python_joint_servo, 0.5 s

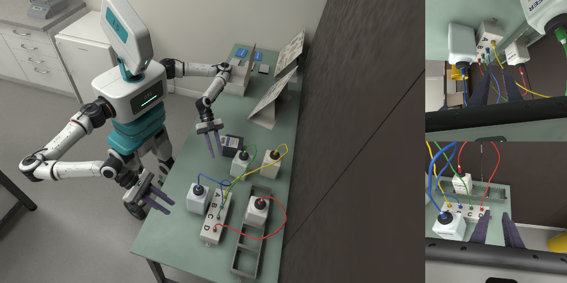R joints 88 80 -78 115 -105 50 -157, 573 -326 305, 76 24 -61, 30 -95 0, 30. L joints 86 44 -89 122 -139 55 -123, 544 36 247, 69 -45 -57, 57 82 5, 30. Torso joints 386. Base. Camera 937 -607 1217, -36 54 -76, 80 60 5
right.servo_j([1.536, 1.389, -1.360, 2.002, -1.825, 0.869, -2.739])
right.gripper.move(0.030)
left.servo_j([1.503, 0.767, -1.553, 2.135, -2.424, 0.955, -2.144])
left.gripper.move(0.030)
torso.move(0.386)
base.move(0.000, 0.000, 0.000)

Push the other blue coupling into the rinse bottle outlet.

right.servo_j([1.537, 1.387, -1.360, 2.001, -1.827, 0.871, -2.736])
left.servo_j([1.682, 0.939, -1.437, 2.340, -2.070, 1.081, -2.191])
